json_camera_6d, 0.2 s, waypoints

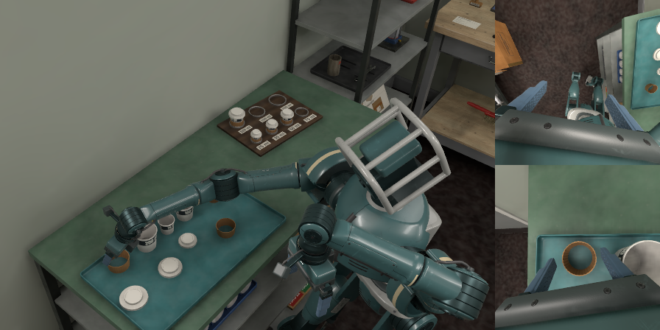R -401 263 1697, -40 53 75, 47 -59 66, 83. L 127 265 1188, -3 74 67, -44 -61 65, 110. Base. Camera 1422, 2 -74 -67
{"right": {"position": [-0.401, 0.263, 1.697], "rotation": [-0.790, -0.613, 0.011, 0.467, -0.590, 0.659], "gripper": 0.083}, "left": {"position": [0.127, 0.265, 1.188], "rotation": [-0.897, 0.281, -0.341, -0.441, -0.614, 0.655], "gripper": 0.110}, "base": [0.000, 0.000, 0.000]}

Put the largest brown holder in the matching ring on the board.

{"right": {"position": [-0.402, 0.271, 1.706], "rotation": [-0.790, -0.613, 0.011, 0.467, -0.589, 0.659], "gripper": 0.083}, "left": {"position": [0.126, 0.265, 1.188], "rotation": [-0.897, 0.281, -0.341, -0.441, -0.614, 0.655], "gripper": 0.110}, "base": [0.000, 0.000, 0.000]}
